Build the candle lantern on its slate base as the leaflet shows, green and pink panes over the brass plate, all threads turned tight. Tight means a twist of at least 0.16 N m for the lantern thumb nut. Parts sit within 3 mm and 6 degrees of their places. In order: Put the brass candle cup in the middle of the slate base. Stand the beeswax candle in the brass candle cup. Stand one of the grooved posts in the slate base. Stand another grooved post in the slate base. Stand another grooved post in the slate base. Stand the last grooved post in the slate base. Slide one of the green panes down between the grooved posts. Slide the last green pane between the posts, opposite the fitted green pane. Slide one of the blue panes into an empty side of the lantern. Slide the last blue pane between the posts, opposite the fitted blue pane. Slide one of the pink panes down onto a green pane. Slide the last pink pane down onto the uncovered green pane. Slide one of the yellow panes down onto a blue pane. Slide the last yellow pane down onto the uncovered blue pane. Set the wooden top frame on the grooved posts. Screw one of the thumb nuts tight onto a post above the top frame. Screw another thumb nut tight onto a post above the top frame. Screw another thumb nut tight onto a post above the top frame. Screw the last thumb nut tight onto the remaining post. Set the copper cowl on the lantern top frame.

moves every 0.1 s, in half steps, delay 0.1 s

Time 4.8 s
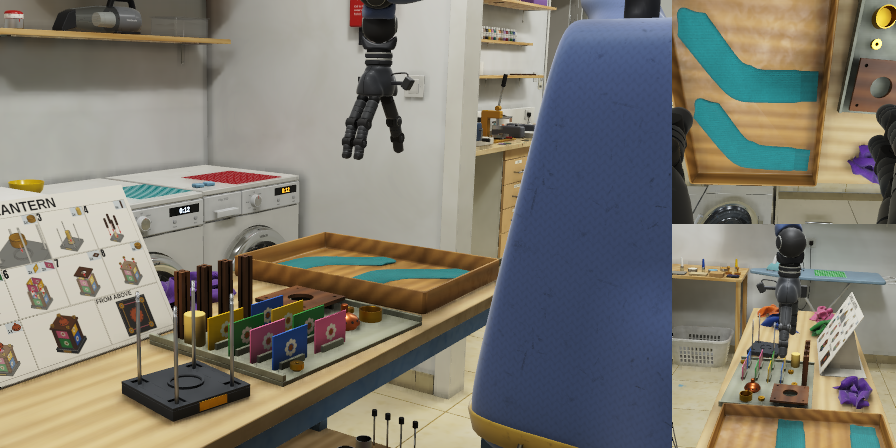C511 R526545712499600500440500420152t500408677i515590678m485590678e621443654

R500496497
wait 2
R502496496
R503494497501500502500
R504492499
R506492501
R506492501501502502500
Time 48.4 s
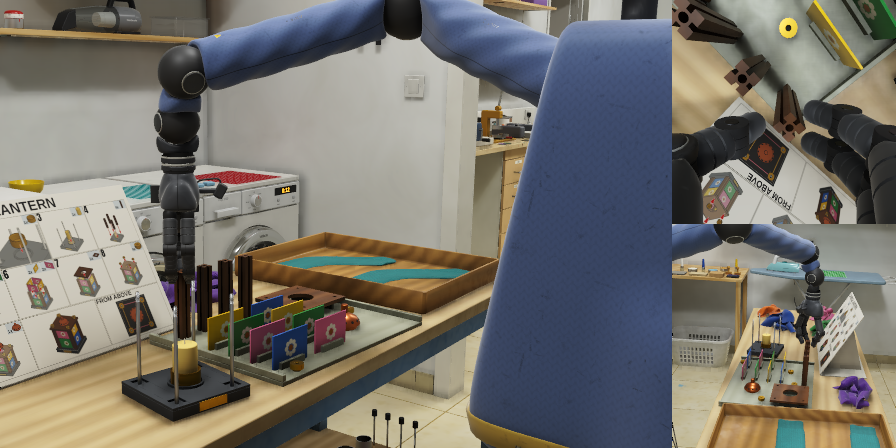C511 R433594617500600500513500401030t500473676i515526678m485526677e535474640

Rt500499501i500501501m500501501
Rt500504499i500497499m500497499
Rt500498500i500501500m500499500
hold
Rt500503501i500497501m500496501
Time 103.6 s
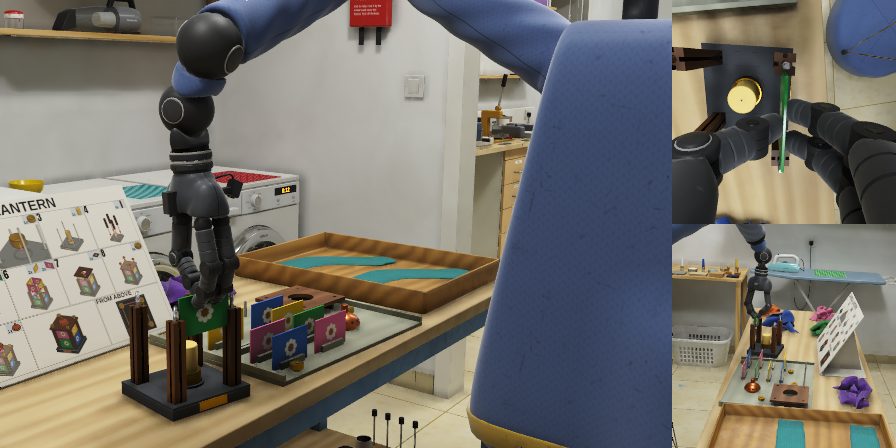C511 R454584543506600500569495428000t500489676i515509678m485510678e522452611

R505564493515500516500
R503562495515498516500
R502560496514498514500
R502548496e474520477
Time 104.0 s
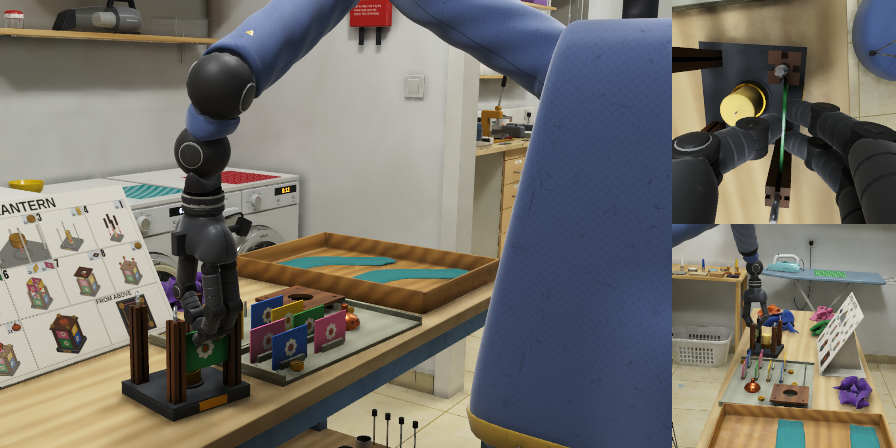C511 R455598542497599510569509428000t500489676i515509678m485509678e516456607

R502532496505500503500e483516488
R502514499e490514498
Re497508503
hold
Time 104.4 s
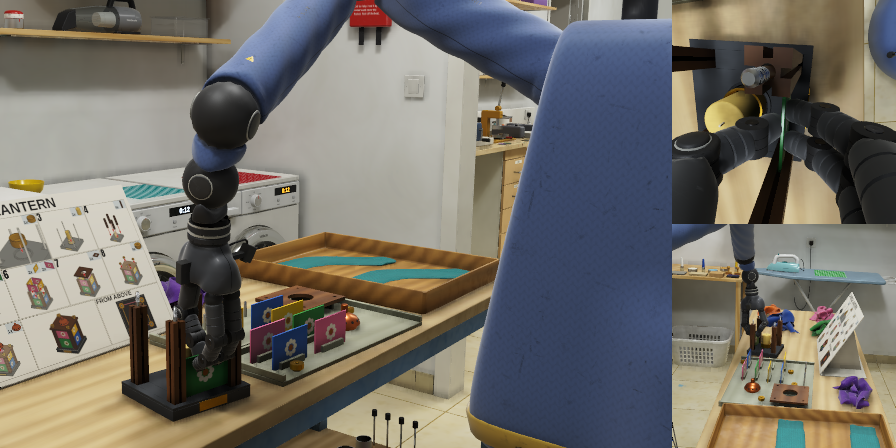C511 R455606542493599514569515429000t500489676i515509678m485509678e512460604

hold
Rt500507497i500494498m500495498
Rt500501500i500499500m500499500
Rt500499500i500501500m500502500
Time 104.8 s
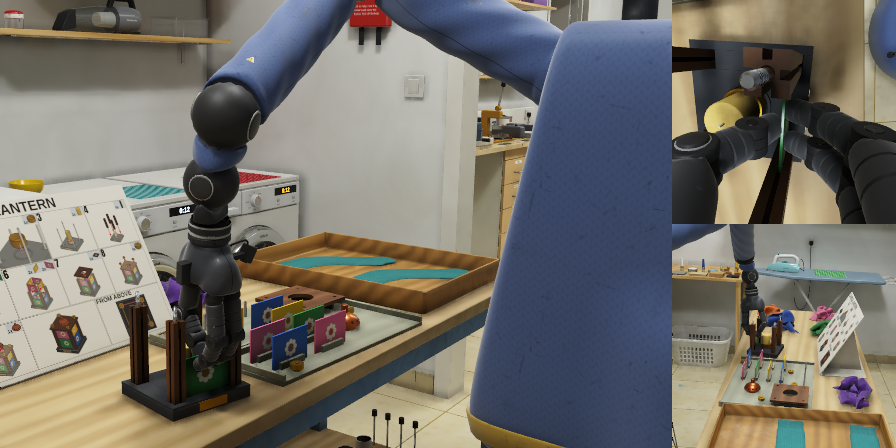C511 R455606542493599514569515429000t500488677i515509678m485510678e512460604

Rt500498500i500503500m500503500
Rt500498499
Rm500502500
Ri500502500m500502500
hold
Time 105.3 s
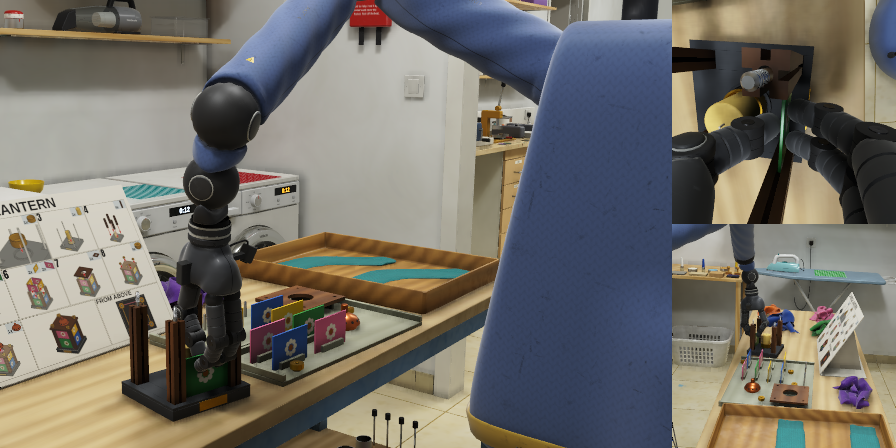C511 R455606542493599514569515429005t500485676i515512678m485513678e512460604

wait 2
R500488497
R500470497
R500446497
R500422497e532454502
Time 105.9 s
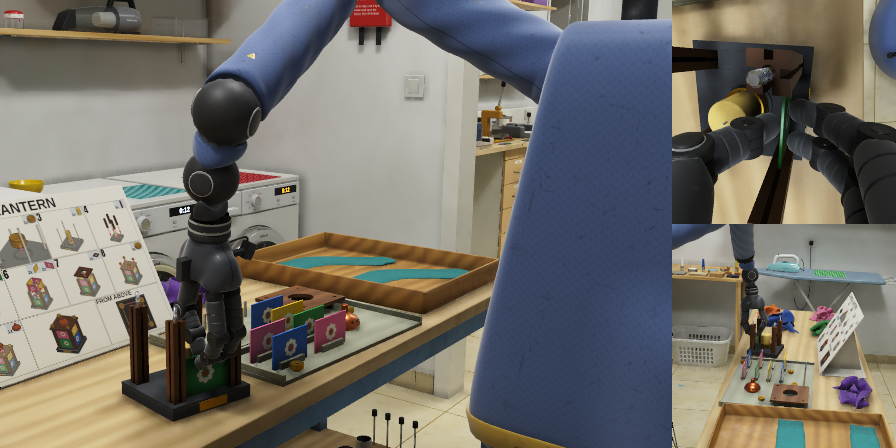C511 R455604542493599514569515429006t500485676i515514678m485514678e513458604

R499406496e540442499
R499396496e543438496
R504398505e548444505
R510408522499498498500e555452520
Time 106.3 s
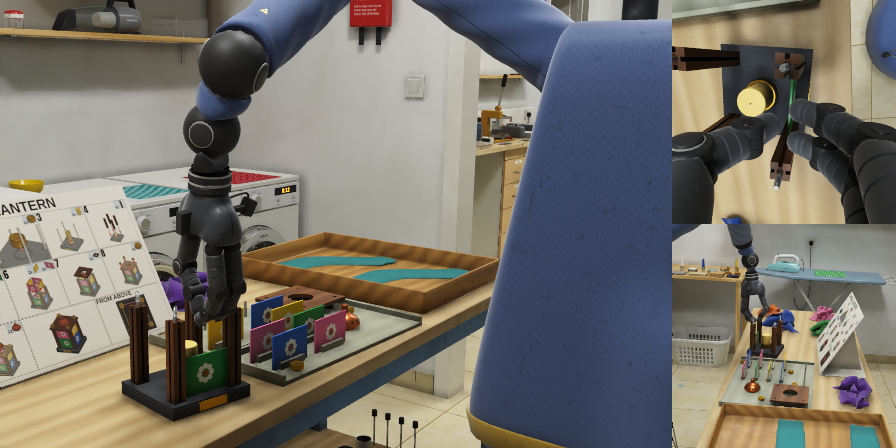C511 R455586542492599514569515429006t500485676i515514678m485514678e521446604

R524440545497498497500e558472543
R538480572495496497500e560494568
R548514588495496497500e558514582
R549526592495496497500e557522583
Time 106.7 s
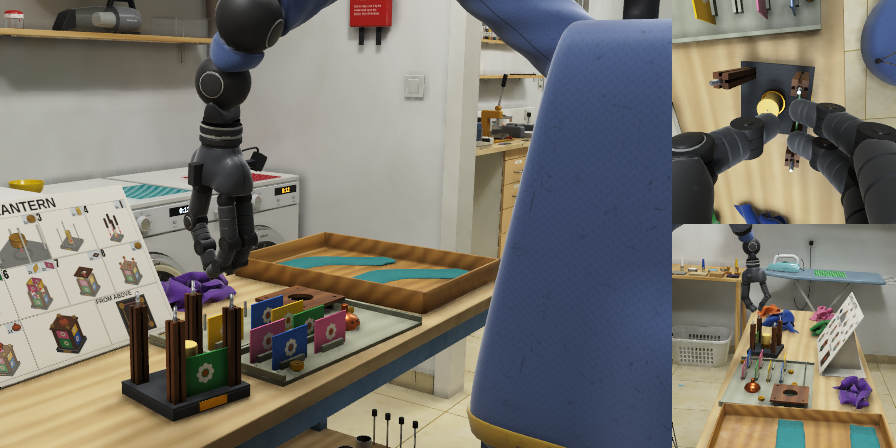C511 R458573549493599513570514430006t500485676i515514678m485514678e534439612

R548532588496494495500e556528578
R548532585496494495500e559528576
R549534586496496495500e560530575
R548532588496496498500e562530571
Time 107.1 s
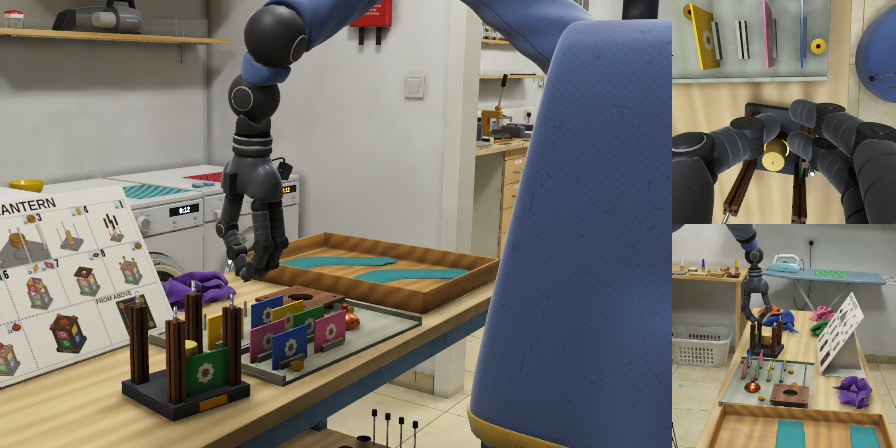C511 R469580570495600508573509432006t500485676i515514678m485514678e546444628

R548532588496494498500e565532568
R548530588497496497500e566532562
R548532588496496495500e565534558
R548536585496496495500e564534557
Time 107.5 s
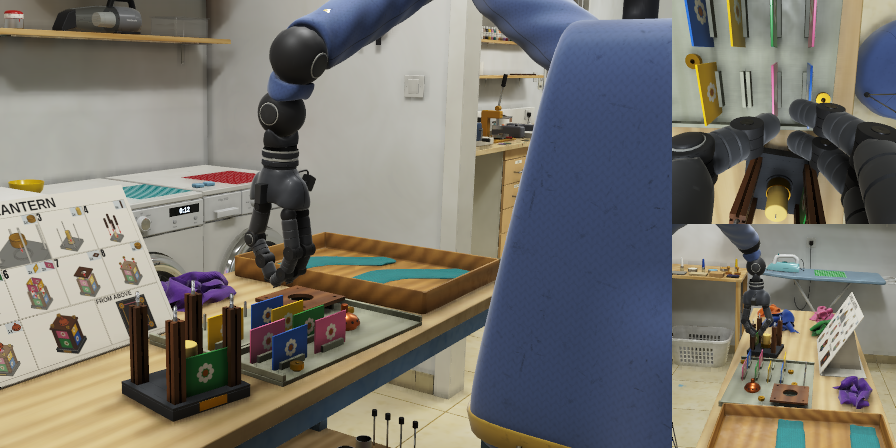C511 R479587590497600504575505434006t500485676i515514678m485514678e560450643

R544540580497496497500e561540556
R539542571497496497500e554570564
R531542555497496497500e540572555
R518540535499496498500
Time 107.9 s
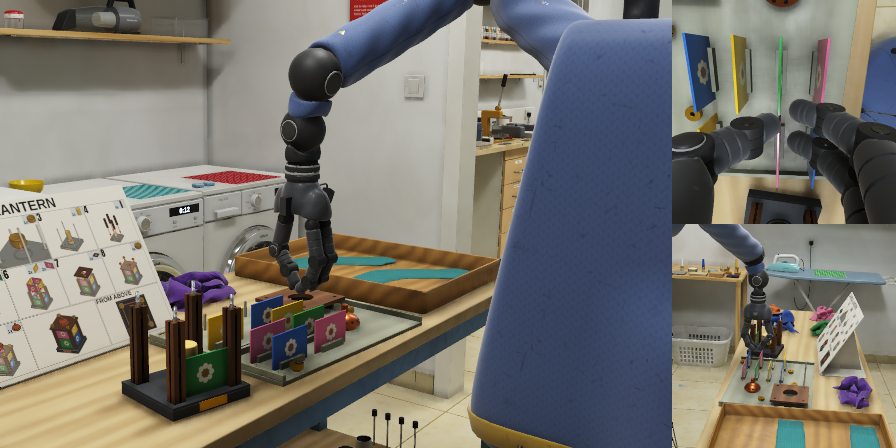C511 R489595607499600501577501437006t500485676i515514678m485514678e573459655

R507526515
hold
hold
hold
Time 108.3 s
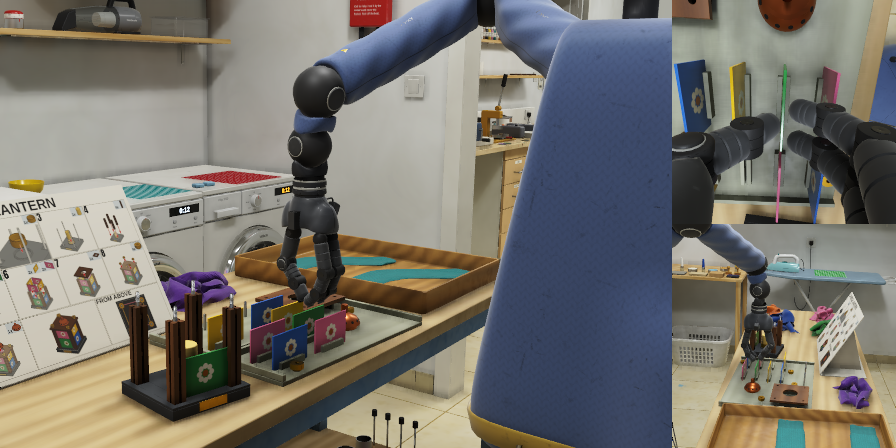C511 R491602612500600500579500438006t500485676i515514678m485514678e576466659

R502498499
hold
Rt500497501i500503500m500503500
R499502498
